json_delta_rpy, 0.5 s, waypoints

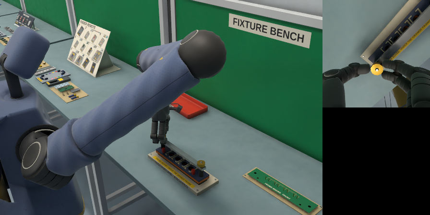R 546 -82 93, 0 0 -100, -70 -72 0, 27, tips 0 -25 158, 15 24 160, -15 24 160. Base. Camera -38 -1177 927, 41 77 -49, 87 -50 -5

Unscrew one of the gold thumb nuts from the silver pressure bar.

{"arm": {"position": {"x": -0.9, "y": -1.1, "z": 0.2}, "rotation": {"roll": 0.0, "pitch": 0.2, "yaw": -54.0}, "grip": 0.17, "thumb": {"thumb_x": 0.0, "thumb_y": 0.1, "thumb_z": -0.1}, "index": {"index_x": 0.0, "index_y": -0.4, "index_z": -0.1}, "middle": {"middle_x": 0.0, "middle_y": -0.2, "middle_z": -0.1}}, "base": {"forward": 0.0, "left": -0.1, "turn_left": 0.0}}
